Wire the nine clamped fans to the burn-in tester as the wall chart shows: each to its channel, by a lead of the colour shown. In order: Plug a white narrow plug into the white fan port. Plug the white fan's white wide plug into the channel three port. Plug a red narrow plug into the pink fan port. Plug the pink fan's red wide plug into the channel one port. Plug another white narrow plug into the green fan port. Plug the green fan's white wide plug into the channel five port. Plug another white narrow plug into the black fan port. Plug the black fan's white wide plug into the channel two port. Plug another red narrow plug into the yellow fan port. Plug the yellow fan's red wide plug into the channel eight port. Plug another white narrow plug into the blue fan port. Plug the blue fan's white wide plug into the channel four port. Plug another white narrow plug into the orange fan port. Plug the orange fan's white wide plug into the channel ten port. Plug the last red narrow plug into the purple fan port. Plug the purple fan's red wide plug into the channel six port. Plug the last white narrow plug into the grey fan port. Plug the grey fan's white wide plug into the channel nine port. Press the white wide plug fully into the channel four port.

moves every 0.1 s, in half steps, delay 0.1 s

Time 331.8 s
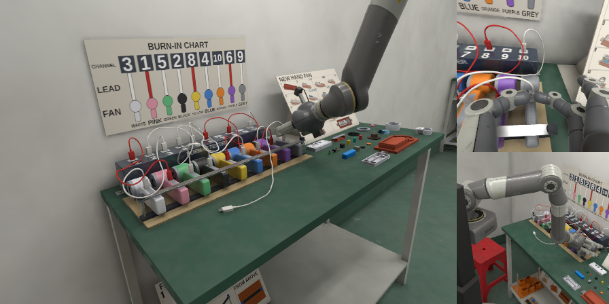C519 R545563472455552573584495555004t500484658i530594676m500512661r470594677e605435402

R499506502479502488500t500507496m500489494r500501500
R500512503488500492500t500506496m500490494
R502518501495500496500t500507496i500501500m500488494
R500518500t500508496m500486493
R497516500t500509495m500485492
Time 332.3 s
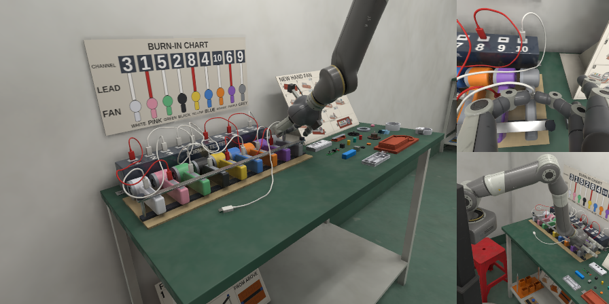C519 R546564472462566564583495555005t500484657i530594676m500512660r470595677e599428400

R496514502t500511494m500483491
Rt500512493m500482490
hold
hold
R499508502
R500506500
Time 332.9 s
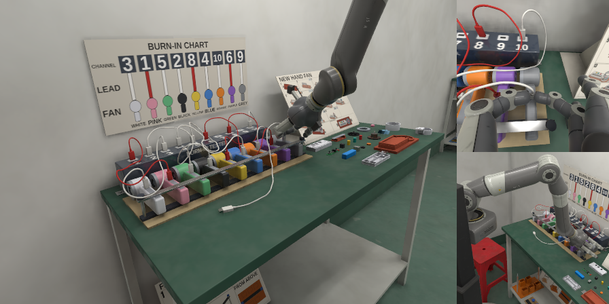C519 R545565472462567564583495555005t500483658i530595676m500512660r470595677e598428400

R498502499
R498498499
R498494499
hold
R499494502t500509495i500499500m500486493r500499500
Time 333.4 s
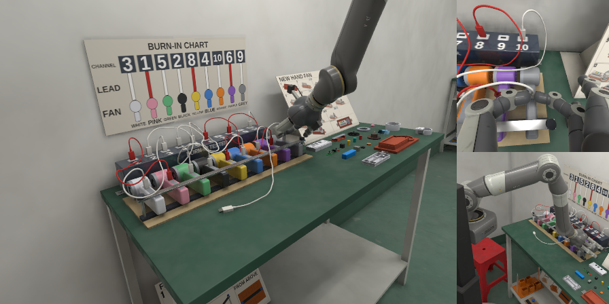C519 R545565472462567564583495555004t500484658i530595676m500512661r470595677e598428400

Rt500507495m500488494
Rt500508495m500487493
Rt500509494m500485491
Rt500510493m500483489
Rt500507496m500489494
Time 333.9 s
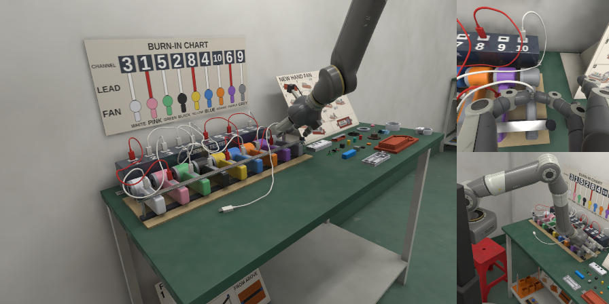C519 R545564472462567564583495555004t500484658i530594676m500512662r470594677e598427399

Rt500501499m500498499
R498500499t500499500m500501500
Rt500497500m500503500
Rt500495500m500504500
Rt500493500i500509496m500508499r500509496
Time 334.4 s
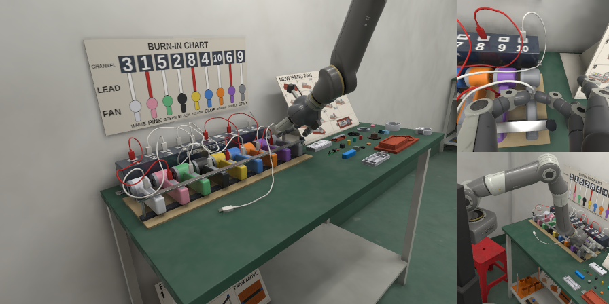C519 R545564472462567564583495555007t500483658i530594676m500513662r470594677e598427400

Rt500497500i500516491m500506499r500519490
Ri500517491m500504499r500520489
Ri500516490m500501499r500516489
Ri500513491r500511492
Ri500512491r500505496
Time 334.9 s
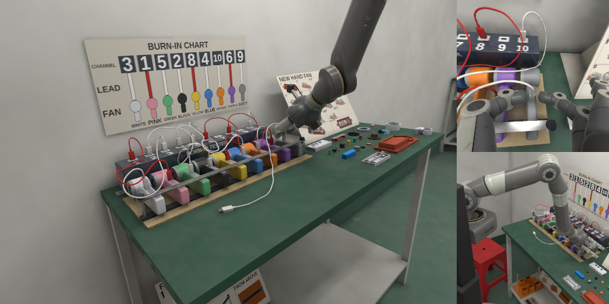C519 R545564472462567564583495555017t500479658i530614666m500519661r470615665e598427399

Ri500509493
Rr500505496
Rr500505495
Rr500505495
R503498497r500505496
R504492493r500503497
